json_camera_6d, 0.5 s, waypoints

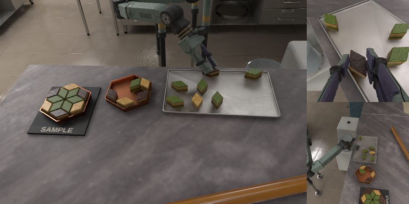R 223 -144 989, 62 78 11, -65 58 -49, 33. Camera 1541, -7 -69 -72
{"arm": {"position": [0.223, -0.144, 0.989], "rotation": [0.441, -0.231, -0.868, -0.651, 0.584, -0.486], "gripper": 0.033}}

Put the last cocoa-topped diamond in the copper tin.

{"arm": {"position": [0.142, -0.172, 0.955], "rotation": [0.447, -0.237, -0.863, -0.642, 0.587, -0.494], "gripper": 0.030}}
